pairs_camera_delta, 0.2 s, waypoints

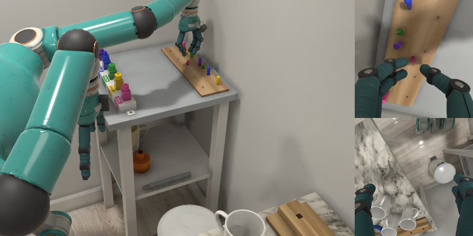R -182 63 915, -2 80 60, 0 -60 80, 126, tips 0 -75 146, 12 74 147, -12 74 147. L 41 -252 1621, -1 81 59, -78 37 -51, 20, tips 0 19 146, 12 -18 146, -12 -18 147. Base. Camera 847, 2 -80 -60

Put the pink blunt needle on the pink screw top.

R: position x=+0 y=+0 z=+0 | L: position x=-2 y=+5 z=+3 rotation rx=+0.1 ry=+0.1 rz=+0.0 grip=+1 thumb thumb_x=+0 thumb_y=-1 thumb_z=+0 index index_x=+0 index_y=+0 index_z=+0 middle middle_x=+0 middle_y=-1 middle_z=+0 | base forward=+0 left=+0 turn_left=+0.0
